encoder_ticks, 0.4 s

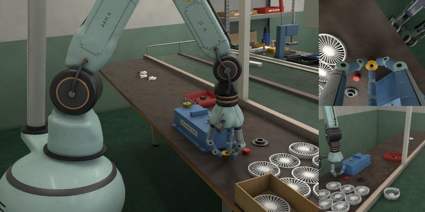R joints 33 17 126 14 28 -136, 297 -209 28, 0 0 -100, -3 100 0, 23, tips 0 -20 146, 17 10 146, -17 10 146. Torso joints 155. Camera -306 -776 466, 53 78 -33, 82 -58 -7
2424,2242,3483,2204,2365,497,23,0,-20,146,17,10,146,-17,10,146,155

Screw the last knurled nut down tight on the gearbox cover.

2406,2150,3463,2154,2472,474,8,0,-7,139,2,1,137,-2,0,137,155
